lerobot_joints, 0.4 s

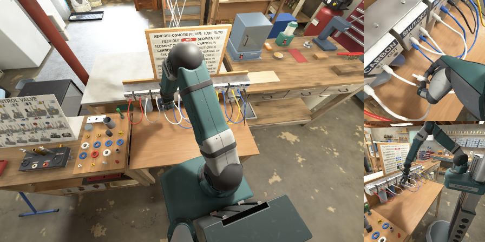R joints -8 45 108 14 110, 592 101 216, 30 61 -73, -2 -76 -65, 1, tips 17 35 106, 19 56 107, 7 44 63. Torso joints 843. Base. Head -18 58. Camera 6 152 980, 50 -16 -85, -31 -95 0
{"j1.pos": -8.0, "j2.pos": 45.5, "j3.pos": 107.6, "j4.pos": 13.7, "j5.pos": 110.2, "grip.pos": 1, "thumb_x.pos": 17.5, "thumb_y.pos": 34.6, "thumb_z.pos": 105.7, "index_x.pos": 18.6, "index_y.pos": 56.5, "index_z.pos": 107.3, "middle_x.pos": 6.7, "middle_y.pos": 44.2, "middle_z.pos": 63.3, "t1.pos": 843.2, "forward.pos": 0.0, "left.pos": 0.0, "turn_left.pos": 0.0, "pan.pos": -18.0, "tilt.pos": 58.3}

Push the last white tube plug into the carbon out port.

{"j1.pos": -6.6, "j2.pos": 52.8, "j3.pos": 94.6, "j4.pos": 21.6, "j5.pos": 120.9, "grip.pos": 0, "thumb_x.pos": 19.9, "thumb_y.pos": 52.0, "thumb_z.pos": 96.2, "index_x.pos": 22.5, "index_y.pos": 39.6, "index_z.pos": 96.2, "middle_x.pos": 6.7, "middle_y.pos": 43.7, "middle_z.pos": 64.0, "t1.pos": 843.2, "forward.pos": 0.0, "left.pos": 0.0, "turn_left.pos": 0.0, "pan.pos": -18.1, "tilt.pos": 58.3}
